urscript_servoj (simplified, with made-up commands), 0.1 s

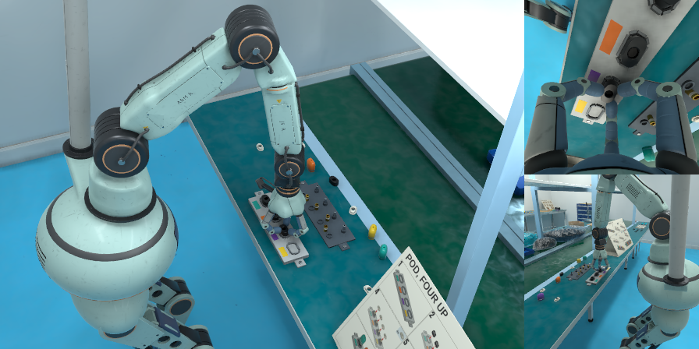R joints 13 37 126 11 9 -21, 343 -91 21, 0 0 -100, 100 -6 0, 22, tips 0 -20 132, 16 8 132, -16 9 132. Torso joints 274. Base. Camera -189 -1161 1348, 29 67 -69, 92 -39 1
servoj([0.2355, 0.6487, 2.2072, 0.1993, 0.1548, -0.3752])
rq_move(216)
set_thumb([0.000, -0.020, 0.132])
set_index([0.016, 0.008, 0.132])
set_middle([-0.016, 0.009, 0.132])
set_torso([0.274])
set_base([0.000, 0.000, 0.0000])

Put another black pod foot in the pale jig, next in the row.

servoj([0.2359, 0.6521, 2.2060, 0.2032, 0.1526, -0.3803])
rq_move(222)
set_thumb([0.000, -0.019, 0.132])
set_index([0.015, 0.007, 0.131])
set_middle([-0.015, 0.008, 0.132])
set_base([0.000, 0.000, -0.0002])
